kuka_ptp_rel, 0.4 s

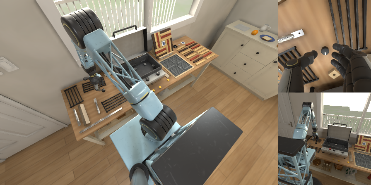R joints -11 50 -2 100 4 29 38, 730 117 87, 0 1 -100, 86 -51 0, 45, tips 0 -35 176, 30 34 178, 0 33 178, -30 34 178. Torso joints 598. Base. Camera -5 162 955, 42 -32 -85, -60 -80 0

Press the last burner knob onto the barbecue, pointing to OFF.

PTP_REL {A1 0.61, A2 4.17, A3 0.47, A4 -1.19, A5 -0.41, A6 -2.98, A7 -1.64}
GRIP(45.8)
